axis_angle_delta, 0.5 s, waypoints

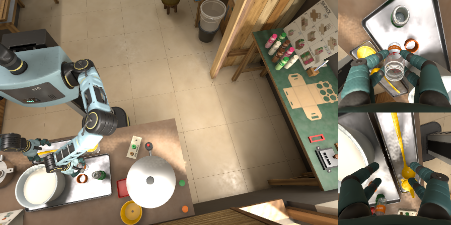R 304 -134 172, 1 0 -100, -96 27 -1, 58, tips 18 -37 131, 19 37 131, -19 37 131, -19 -37 131. L 422 50 166, -1 1 -100, 86 -51 -1, 18, tips 19 17 131, 19 -18 131, -19 -18 131, -19 17 131. Base. Camera 593 510 1192, -35 7 -93, 19 98 0

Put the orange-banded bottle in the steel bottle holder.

right position: -3.1 -9.1 -7.1; rotation: -0.02 0.04 1.00 14.8; gripper: 5.8; index: 0.0 0.1 0.0; middle: 0.0 0.0 0.0; ring: 0.0 -0.1 0.0
left position: 5.1 -4.8 -1.7; rotation: -0.41 -0.91 0.03 0.6; gripper: 0.4; thumb: 0.0 -1.2 -0.4; index: 0.1 1.9 -0.8; middle: 0.1 1.9 -0.8; ring: 0.1 -2.0 -0.9
base: 0.0 0.0 0.0
